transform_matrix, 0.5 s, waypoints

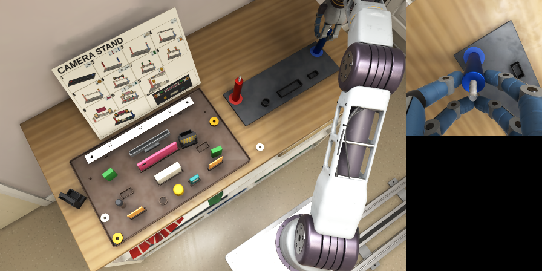R 813 -485 133, 1 0 -100, -87 49 0, 23, tips 18 -20 147, 18 19 147, -18 6 143, -18 -7 143. Camera 418 272 1097, 29 -19 -94, -54 -84 0
matrix: -0.492 -0.870 0.005 0.813 -0.870 0.493 0.001 -0.485 -0.003 -0.004 -1.000 0.133; gripper: 0.023; thumb: 0.018 -0.020 0.147; index: 0.018 0.019 0.147; middle: -0.018 0.006 0.143; ring: -0.018 -0.007 0.143

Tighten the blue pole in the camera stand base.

matrix: 0.016 -1.000 0.003 0.804 -1.000 -0.016 0.003 -0.483 -0.003 -0.004 -1.000 0.135; gripper: 0.035; thumb: 0.018 -0.027 0.147; index: 0.018 0.026 0.147; middle: -0.018 0.016 0.145; ring: -0.018 -0.017 0.145
